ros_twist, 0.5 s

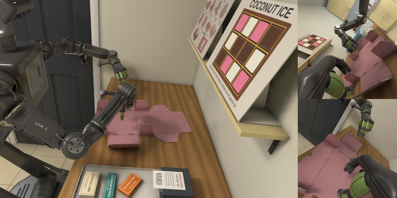R 480 8 96, 0 2 -100, 5 100 2, 49, tips 15 9 124, 24 72 125, 6 75 125, -10 40 66, -21 39 59. L 484 290 118, 37 -42 -83, -7 88 -48, 37, tips 15 -22 124, 24 -73 125, 6 -75 125, -10 -40 66, -21 -39 60. Base. Camera 445 -849 706, 16 84 -51, 99 -13 10

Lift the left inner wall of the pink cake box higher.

right_twist: {linear: {x: -0.008, y: 0.074, z: -0.074}, angular: {x: -0.04, y: 0.01, z: 0.10}}
right_gripper: {position: 0.020}
right_thumb: {thumb_x: 0.001, thumb_y: 0.027, thumb_z: -0.003}
right_index: {index_x: -0.001, index_y: -0.013, index_z: -0.003}
right_middle: {middle_x: 0.000, middle_y: -0.012, middle_z: -0.004}
right_ring: {ring_x: 0.000, ring_y: 0.000, ring_z: 0.000}
right_little: {little_x: 0.000, little_y: 0.000, little_z: -0.002}
left_twist: {linear: {x: -0.004, y: 0.035, z: -0.056}, angular: {x: -0.23, y: -0.24, z: 0.00}}
left_gripper: {position: 0.028}
left_thumb: {thumb_x: 0.000, thumb_y: -0.006, thumb_z: 0.000}
left_index: {index_x: 0.000, index_y: 0.006, index_z: 0.000}
left_middle: {middle_x: 0.000, middle_y: 0.003, middle_z: 0.000}
left_ring: {ring_x: 0.000, ring_y: -0.001, ring_z: -0.003}
left_little: {little_x: 0.000, little_y: 0.000, little_z: -0.001}
cmd_vel: {linear: {x: 0.000, y: 0.000}, angular: {z: 0.000}}
